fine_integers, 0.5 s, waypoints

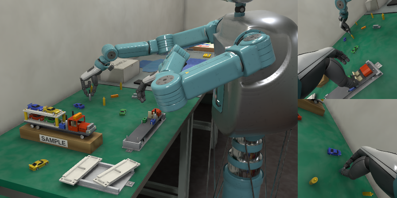R 710 -230 43, 0 1 -100, 98 19 0, 1, tips 15 35 124, 17 56 125, 7 45 63. L 404 8 106, 0 0 -100, -94 34 0, 64, tips 15 -7 124, 24 -86 125, 6 -86 125. Base. Camera 383 1257 589, 3 -93 -36, -100 -3 1
71011,-22997,4258,-20020,-24156,-80,65,1505,3487,12403,1658,5592,12549,673,4512,6328,40366,833,10649,-18102,25674,-38,6404,1506,-715,12411,2386,-8589,12503,638,-8649,12518,0,0,0

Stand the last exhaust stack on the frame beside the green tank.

64926,-17381,10398,-13860,-28145,-79,0,1620,4571,12020,1732,4535,12152,673,4510,6311,46240,11532,11351,-17949,25812,25,6455,1454,-673,12403,2383,-8612,12502,633,-8672,12521,11,12,0
